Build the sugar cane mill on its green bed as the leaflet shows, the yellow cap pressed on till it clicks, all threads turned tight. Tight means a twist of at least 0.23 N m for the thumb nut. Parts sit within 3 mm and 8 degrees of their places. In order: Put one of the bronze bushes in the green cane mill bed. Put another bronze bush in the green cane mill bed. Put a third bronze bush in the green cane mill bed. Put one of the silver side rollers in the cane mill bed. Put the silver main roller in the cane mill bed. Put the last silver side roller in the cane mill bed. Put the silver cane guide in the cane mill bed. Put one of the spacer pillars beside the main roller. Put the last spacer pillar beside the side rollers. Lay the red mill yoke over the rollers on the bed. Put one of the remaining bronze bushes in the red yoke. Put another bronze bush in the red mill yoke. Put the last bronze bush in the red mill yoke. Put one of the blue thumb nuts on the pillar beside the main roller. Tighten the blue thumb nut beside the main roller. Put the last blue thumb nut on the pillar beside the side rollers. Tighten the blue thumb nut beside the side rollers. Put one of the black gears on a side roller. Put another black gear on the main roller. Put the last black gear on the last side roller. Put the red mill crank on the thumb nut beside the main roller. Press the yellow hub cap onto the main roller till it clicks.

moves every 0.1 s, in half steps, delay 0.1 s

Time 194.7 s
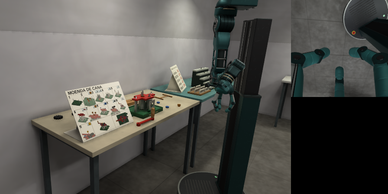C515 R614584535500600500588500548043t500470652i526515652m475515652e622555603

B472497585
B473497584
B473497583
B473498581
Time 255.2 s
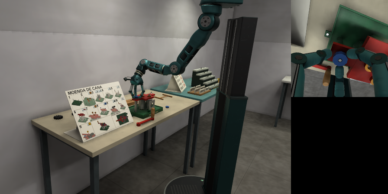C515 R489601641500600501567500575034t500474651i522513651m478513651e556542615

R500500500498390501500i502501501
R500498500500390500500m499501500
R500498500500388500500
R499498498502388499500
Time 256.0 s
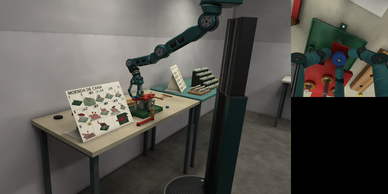C515 R489601641497600501421497561039t500472652i524514652m476514652e531517624

R499500498503390496500
R499500498502390495500
R499502498501388497500
R499502498501388497500
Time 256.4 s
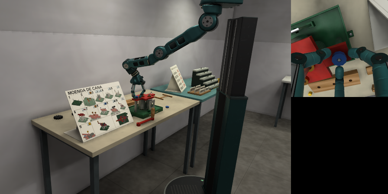C515 R489600641499600499401499485039t500472652i524514652m476514652e529519617

R500502500502388499500
R502502499503388501500
R504502498501388502500
R502500499501388502500
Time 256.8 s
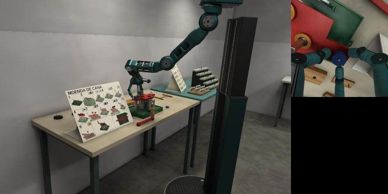C515 R489601641500600499436499423039t500472652i524514652m476514652e539533608

R500500500501388502500
R502500499501388502500
R502500499501390502500
R502502499501390502500
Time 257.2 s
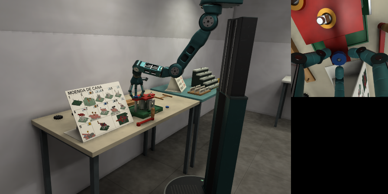C515 R489601641500600499523499403039t500472652i524514652m476514652e553544603

R500502500501392502500
R501500502501426502500
R499498503501468502500
hold
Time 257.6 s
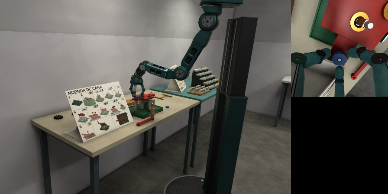C515 R489601641500600500576500435039t500472652i524514652m476514652e562548603

hold
Rt500501500i499500500m501500500
R502500499500504500500t500505500i495497500m504498500
Ri497498500
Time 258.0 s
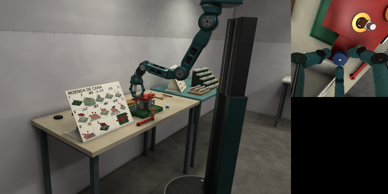C515 R489601641500600500577500436038t500473652i524514652m476514652e563548603

R502500499500506500500t500505500i496498500m504498500
R500500500500510500500t500505500i496498500m504498500
R500502500499518498500t500499500m504498500
R502502499499554498500t500501500i499500500m501500500
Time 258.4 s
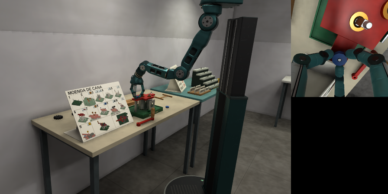C515 R489601641500600500572501431027t500478653i519511652m481511652e563548603

R502502499499592498500t500512495i487492493m513493493
R499500498500612500500t500524488i475486484m524486484
R497500499500618500500t500528485i471483480m530483479
R497498499500620500500t500526486i474485482m528484481
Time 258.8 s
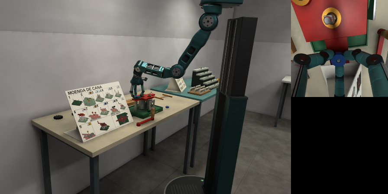C515 R489601641500600499515499401023t500479652i516509651m483510651e556545603

R498498501500620500500t500525486
R498498501499620498500i476486483m527484482
R498498501499620498500
R498498501499620498500
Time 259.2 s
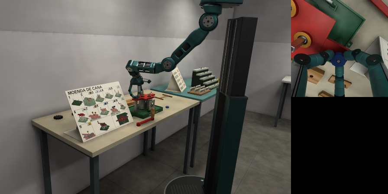C515 R489601641499600500433499426022t500479652i515509651m483510651e541535607

R501498502500620500500i475485483m527483481
R501496502499620503500
R503496501498620505500
R503498501497620504500
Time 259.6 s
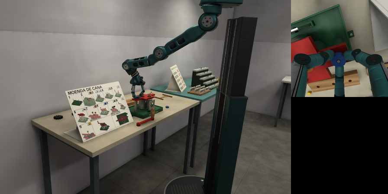C515 R488601641499600501400499493022t500479652i515509651m483510651e529519616

R503498501495622503500m528483480
R503498501496622500500
R503498501495620498500t500525486i475485482m528483480
R502498499496620500500i475485482m527483481
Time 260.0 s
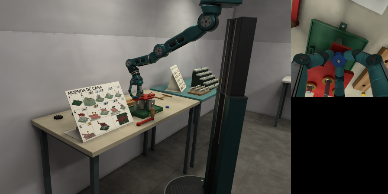C515 R488601641499600501431498572022t500480652i516509651m483510651e530515624

R504498498498622501500i475485482m527483481
R504498498499622503500i475485482m527482480
R504498498499622503500i475485482m527482480
R503498496499620503500i475485482m527482480
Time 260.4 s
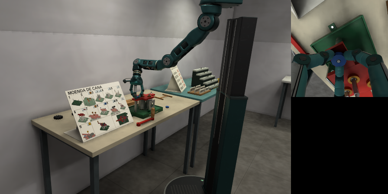C515 R489601642501600500523499597022t500479652i516509651m483510651e544531622

R503498496499622503500i475485482m527482481
R503498496501622502500i475485482m527482480
R502498495502620504500i475485483m527482481
R502498495502618504500i475485483m527482481
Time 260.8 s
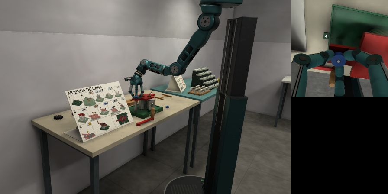C515 R489601642502600499590499545022t500479652i516509651m483510651e557543614

R500498496502614504500i475485483m527482481
R498496496502578504500i475485483m527482481
R498496496502532504500i475485483m527482481
Ri475485483m527482481
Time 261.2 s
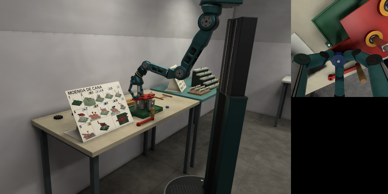C515 R489601641500600499598499480022t500479652i516509651m483510651e564548606

Ri475485483m526482481
Rt500522489i479487486m523484485
R496496497501498502500t500509496i491494495m510493495
R498496496501496502500t500499500i500500501m500500501
R498496496501494502500t500499500i501500500m499500500
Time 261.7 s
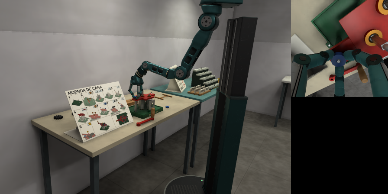C515 R489601641500600499598499479023t500479652i516509651m483510651e564548606

R496498497501488502500t500499500i501500500m499501500
R497500499500456500500t500499499i501500499m498501499
R500500500500416500500t500496499i503502499m496502499
R498498501501394502500t500495500i505503500m496503501
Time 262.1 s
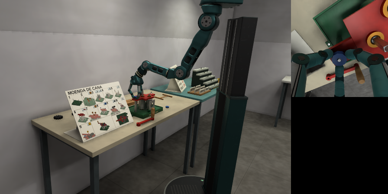C515 R489601641501600500600499494028t500476652i519511652m481511651e563548607

R496498502499388503500t500497500i505503500m496502501
R499500503498388501500t500499501i504502501
R499498503498388501500i501501501
R498498501500390500500m499501501
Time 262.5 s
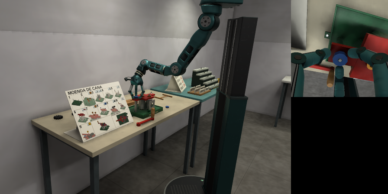C515 R489601641500600500574500568038t500472652i524514652m477513652e556542615

R497498499500390500500m499501500
R499500498500388500500
R498498501500388500500
R500498500500390500500
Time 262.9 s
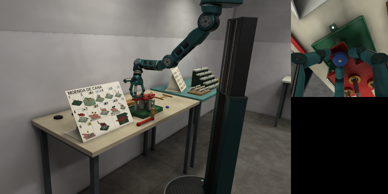C515 R489601641500600500512500599039t500472653i524514652m476514652e543530623

R499498498501388502500
R501500497504388503500
R501498497504388503500
R501500497504388498500
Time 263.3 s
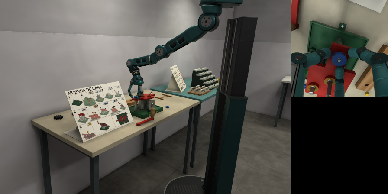C515 R489601641497600501428498569039t500472653i524514652m476514652e530516624

R499498498503388496500
R499500498501388497500
R499502498501390497500
R499502498501390497500
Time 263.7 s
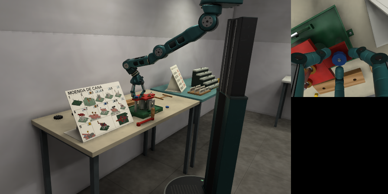C515 R489601641498600500400498504039t500472653i524514652m476514652e529519617

R502502499502388499500
R502502499503388501500
R502500499503388501500
R502500499501388502500
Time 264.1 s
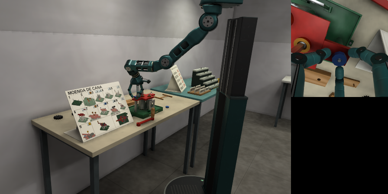C515 R489601641500600499436499423039t500472653i524514652m476514652e539533608

R502502499500388500500
R502502499501388502500
R502500499501390502500
R502500499501390502500
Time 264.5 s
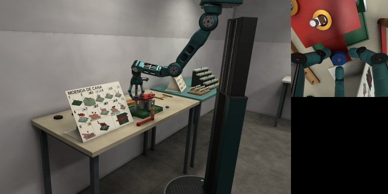C515 R489601641500600499513499401039t500472653i524514652m476514652e553544603

R500500500501392502500
R501500502501426502500
R499500503501468502500
hold
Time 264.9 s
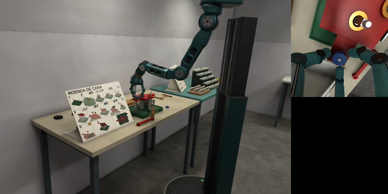C515 R489601641500600500575500434039t500472653i524514652m476514652e562548603

hold
R502500499t500502500i498499500m501500500
R503500501498502501500t500506500i496497500m506497500
R503500501498504501500m508495500
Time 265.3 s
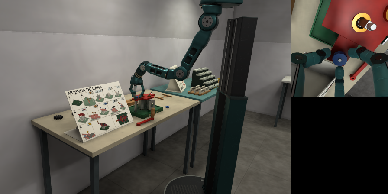C515 R489601641500600500577500436039t500472653i524514652m476514652e563548603

R500500500499506498500t500506500i496497500m504498500
R499500498499510498500t500502500i496497500m504498500
R500500500500520500500t500506498i494497498m506497498
R502500499500554500500t500515493i483490490m518490490
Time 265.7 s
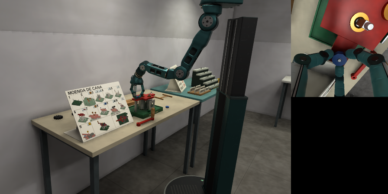C515 R489601641500600499574500432027t500478653i519511653m481511652e562548603

R501500497499590498500t500523488i474485483m527484482
R499500498499612498500t500521489i478487486m524486484
R499498498502618499500i480488487m523486485
R499498498502620499500t500520490
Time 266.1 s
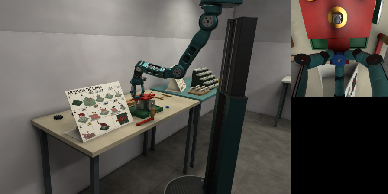C515 R489601641500600499526499403023t500480652i516509651m483510652e556545603

R500498500499620498500i479488487m524486485
R500498500499620498500
R500498500499622498500t500520489m525485484
R500498500499620498500
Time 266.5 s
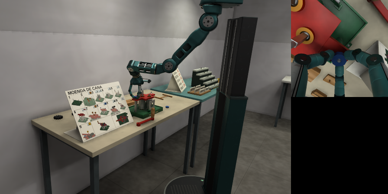C515 R489601641499600500442499419022t500480652i516509651m483510652e541535607

R500498500499620498500
R502498499499620503500t500521489i478487486m525485483
R502498499500620504500t500522488i476487485m527484482
R503498501497620504500
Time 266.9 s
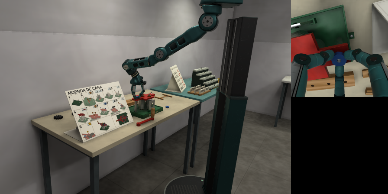C515 R489601641498600501400498494022t500480652i516509651m483510652e529519616

R503498501496620502500t500523488i476486484m527483481
R502498499497620499500
R502498499495618496500
R502498499495620498500
